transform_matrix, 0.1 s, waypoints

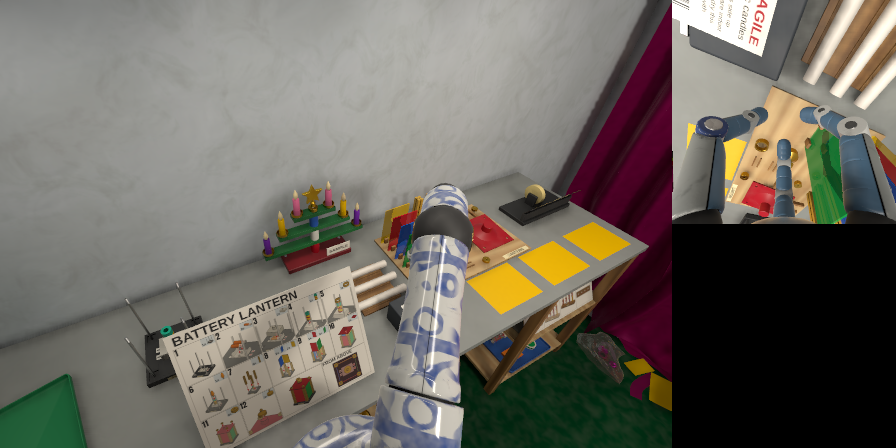R 497 -434 120, -1 0 -100, 100 -9 -1, 43, tips 0 -30 147, 26 15 147, -25 15 146. Base. Camera 16 114 858, 68 -34 -65, -45 -89 0
matrix: 0.089 0.996 -0.008 0.497 0.996 -0.089 0.000 -0.434 -0.001 -0.008 -1.000 0.120; gripper: 0.043; thumb: 0.000 -0.030 0.147; index: 0.026 0.015 0.147; middle: -0.025 0.015 0.146
base: 0.000 0.000 0.000

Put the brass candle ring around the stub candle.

matrix: 0.089 0.996 -0.013 0.497 0.996 -0.089 0.002 -0.435 0.001 -0.013 -1.000 0.120; middle: -0.026 0.015 0.146
base: 0.000 -0.034 0.000
